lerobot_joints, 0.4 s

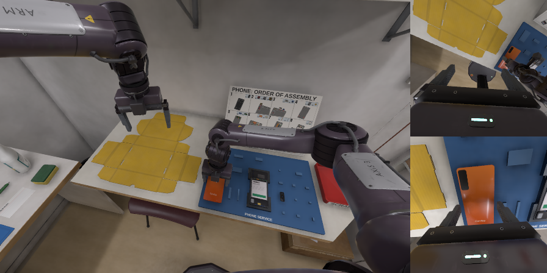R joints 73 27 -97 85 -73 -14 -13, 472 -102 40, 0 0 -100, -34 -94 0, 85. L joints 133 15 -131 88 -64 42 157, 536 112 339, 0 0 -100, 0 -100 0, 110. Torso joints 852. Base. Camera 136 -11 702, 67 -9 -74, -13 -99 0
{"right_j1.pos": 72.5, "right_j2.pos": 26.9, "right_j3.pos": -97.1, "right_j4.pos": 84.9, "right_j5.pos": -73.1, "right_j6.pos": -14.4, "right_j7.pos": -13.0, "right_grip.pos": 77, "left_j1.pos": 133.1, "left_j2.pos": 15.4, "left_j3.pos": -131.2, "left_j4.pos": 88.0, "left_j5.pos": -64.4, "left_j6.pos": 42.0, "left_j7.pos": 156.8, "left_grip.pos": 100, "t1.pos": 852.0, "forward.pos": 0.0, "left.pos": 0.0, "turn_left.pos": 0.0}

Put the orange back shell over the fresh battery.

{"right_j1.pos": 72.2, "right_j2.pos": 26.5, "right_j3.pos": -97.3, "right_j4.pos": 84.0, "right_j5.pos": -72.6, "right_j6.pos": -14.4, "right_j7.pos": -13.6, "right_grip.pos": 77, "left_j1.pos": 133.1, "left_j2.pos": 15.4, "left_j3.pos": -131.2, "left_j4.pos": 87.9, "left_j5.pos": -64.4, "left_j6.pos": 41.9, "left_j7.pos": 156.8, "left_grip.pos": 100, "t1.pos": 851.9, "forward.pos": 0.0, "left.pos": 0.1, "turn_left.pos": 0.0}
